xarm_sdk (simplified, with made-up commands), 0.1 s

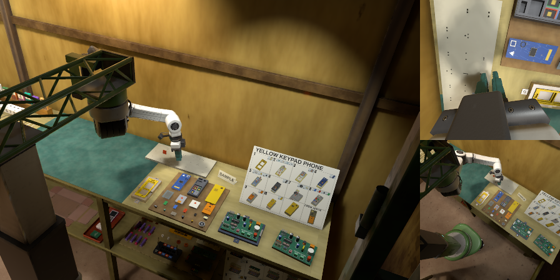R 783 -46 936, 5 -13 -99, -93 -36 0, 14. Base. Camera -507 -770 2084, 76 32 -57, 43 -90 7
arm.set_servo_cartesian([783.1, -46.1, 936.5, -179.9, -8.2, -68.7])
arm.set_gripper_position(123)
base.move(0.0, 0.0, 0.0)

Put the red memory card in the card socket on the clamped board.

arm.set_servo_cartesian([809.1, 5.2, 936.1, -179.9, -8.2, -75.2])
